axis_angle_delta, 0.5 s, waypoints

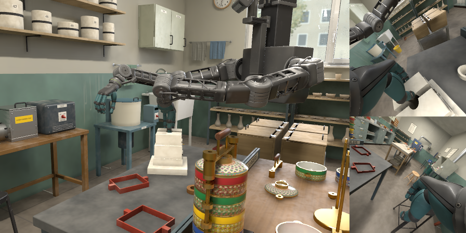R 776 -275 210, 10 9 -99, 85 51 13, 38, tips 15 20 124, 21 73 126, 4 73 125, -13 74 122. L 579 -5 155, 0 1 -100, 61 80 1, 24, tips 16 -28 124, 21 -68 125, 4 -67 125, -12 -65 122. Base. Camera 1131 1016 424, -48 -86 -18, -87 48 3

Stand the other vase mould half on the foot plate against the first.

right position: 0.0 0.0 0.0; thumb: 0.0 0.0 0.0; index: 0.0 0.0 0.0; middle: 0.0 0.1 0.0; ring: 0.0 0.0 0.0
left position: 0.6 0.9 -0.2; rotation: 0.51 -0.69 0.52 0.1; gripper: 1.0; thumb: 0.0 -3.6 -1.6; index: 0.0 2.2 -0.8; middle: 0.1 1.0 -0.4; ring: 0.1 0.6 -0.2
base: 0.0 0.0 0.0
